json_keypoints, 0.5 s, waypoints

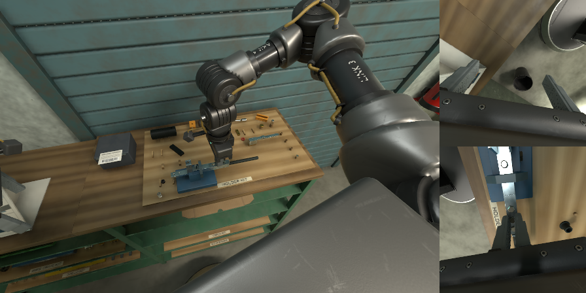R 437 -192 96, 0 0 -100, 99 -12 0, 9. L 469 303 191, 0 0 -100, -97 -23 0, 110. Base. Head -27 50. Camera 119 -35 593, 57 -29 -76, -45 -89 0
{"right": {"points": [437.0, -191.5, 216.3, 422.7, -190.1, 96.3, 451.4, -193.6, 96.3]}, "left": {"points": [469.3, 303.3, 310.8, 405.8, 288.1, 191.0, 532.4, 317.6, 190.7]}, "base": [0.0, 0.0, 0.000], "head": [-0.469, 0.871]}

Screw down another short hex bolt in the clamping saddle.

{"right": {"points": [437.6, -191.4, 216.1, 420.9, -177.2, 96.1, 453.6, -206.3, 96.1]}, "left": {"points": [469.3, 303.4, 310.8, 405.9, 288.3, 190.9, 532.5, 317.8, 190.7]}}
